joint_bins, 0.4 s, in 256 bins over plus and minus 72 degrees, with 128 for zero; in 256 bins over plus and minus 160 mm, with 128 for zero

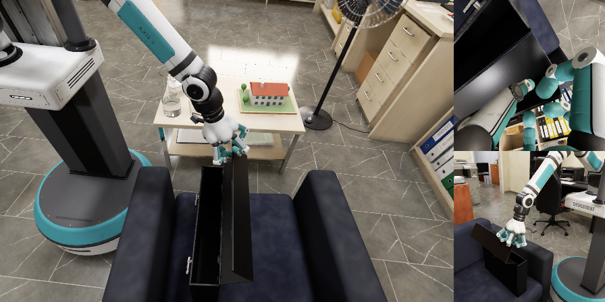R joints -83 49 89 1 21 -12, 142 685 768, 4 37 -93, -7 93 37, 20, tips 0 0 146, 26 -8 108, 16 22 107, -16 22 108, -25 -8 108. Torso joints 602. Camera 609 681 1312, -66 -1 -75, -9 99 7

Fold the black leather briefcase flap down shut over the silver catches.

128 120 148 127 105 129 33 128 128 128 128 128 128 128 129 127 128 128 128 128 128 128 128
